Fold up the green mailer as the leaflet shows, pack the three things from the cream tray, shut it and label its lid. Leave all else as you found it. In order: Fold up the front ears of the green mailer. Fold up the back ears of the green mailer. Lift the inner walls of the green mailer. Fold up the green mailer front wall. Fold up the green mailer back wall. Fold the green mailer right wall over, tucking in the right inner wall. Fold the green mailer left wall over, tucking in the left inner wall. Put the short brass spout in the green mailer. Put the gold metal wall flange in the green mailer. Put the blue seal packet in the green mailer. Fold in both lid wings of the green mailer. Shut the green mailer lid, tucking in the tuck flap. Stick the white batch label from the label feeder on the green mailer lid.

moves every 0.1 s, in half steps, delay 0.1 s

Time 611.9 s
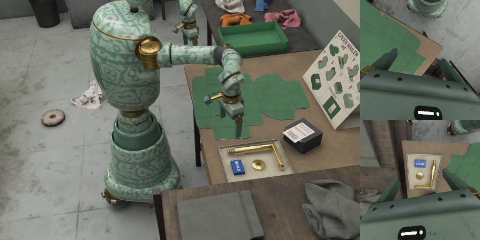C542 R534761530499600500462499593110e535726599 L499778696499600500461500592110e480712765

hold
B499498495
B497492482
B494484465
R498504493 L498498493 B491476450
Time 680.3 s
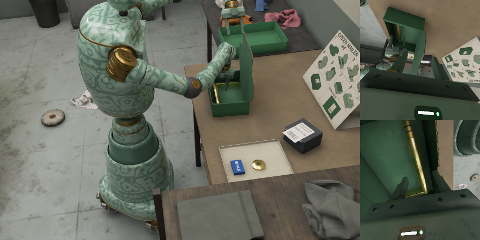C542 R532806650484599502401484495072e499758590 L557765704509577436599499513060e483728756

R497468385500518500500e502500385
R493486364498522499500e489504369
R497490360498528499500e479500368
R504494360497540497500e469496375
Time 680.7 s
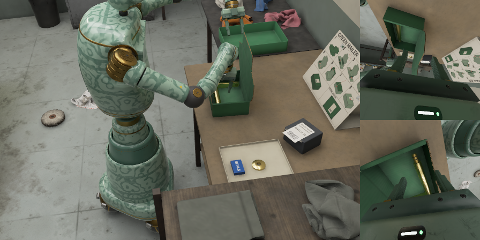C542 R532797626486599504401486509072e499757562 L557765703509577436599499513060e483728756

R515496364498552496500e461494387
R526500366498560493500e457492402
R534504372498562493500e459494419
R545506381497560495500e465494439
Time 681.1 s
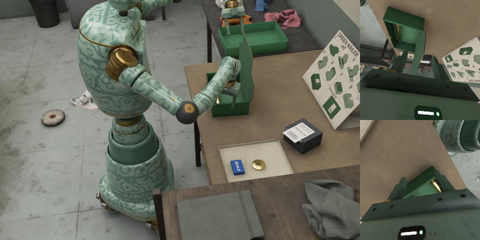C542 R536797601491599507409489540072e493756545 L557765703509577436599499513060e483728756

R549510388497556495500
R552512390496552492500
R551512389496550492500
R551512389496550492500
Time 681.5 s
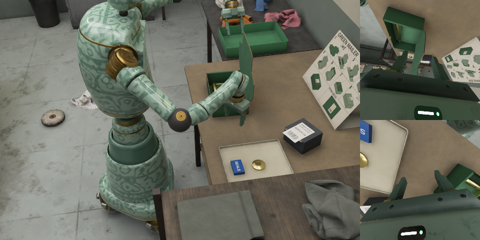C542 R547799574500600507435494576072e485754533 L557765704509577436599499513060e483728756

R552512390498552493500
R551512392498552493500
R552510390496552492500
R552510387496550492500
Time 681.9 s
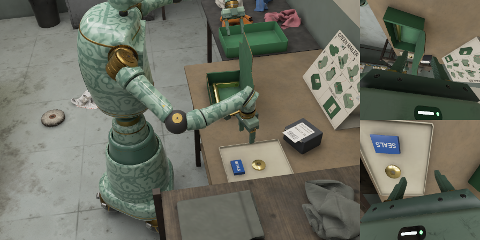C542 R556802554505600505463497593072e484753531 L557765703509577436599499513060e483728756

R549510398496546492500
R530506436497530495500
R512502476
hold
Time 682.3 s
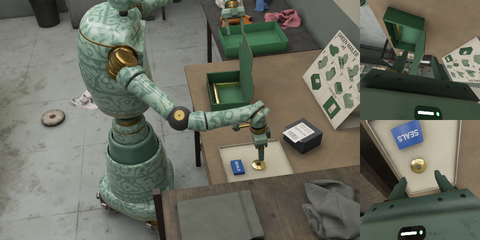C542 R565804534510600501494500600072e488750533 L557765703509577436599499513060e483728756

hold
hold
hold
R499534502
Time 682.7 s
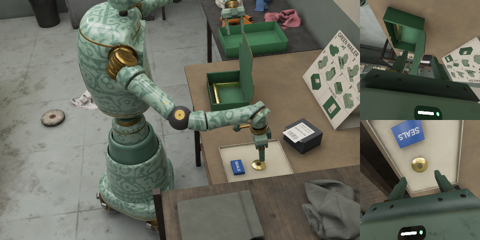C542 R566804534510599500494500600072e488750533 L557765703509577436599499513060e483728756

R500568500
R500572500
R500554500
R500540500
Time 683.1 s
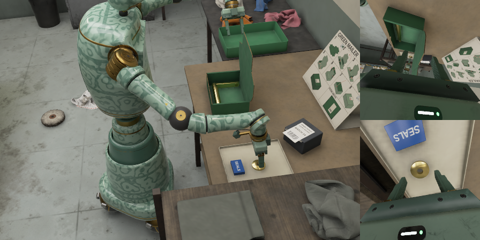C542 R566814534510599501494500600072e488753536 L557765703509577436599499513060e483728756

R499534502
R498520499
R498508499
hold
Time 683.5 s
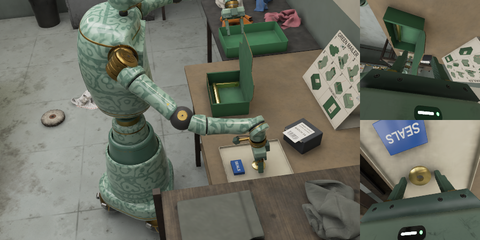C542 R566822534510599500494500600072e489755538 L557765703509577436599499513060e483728756

hold
R499498502500500500460
R499498502500500500460
R500498500500500500460
